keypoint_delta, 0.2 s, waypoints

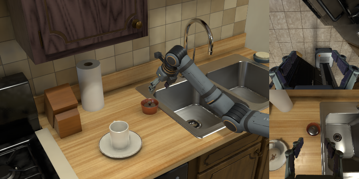R 81 691 1193, -25 86 45, 87 0 49, 70. L -148 854 433, 0 100 0, 24 0 97, 106. Camera 1024, -2 50 86, 100 4 0

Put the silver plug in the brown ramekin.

done
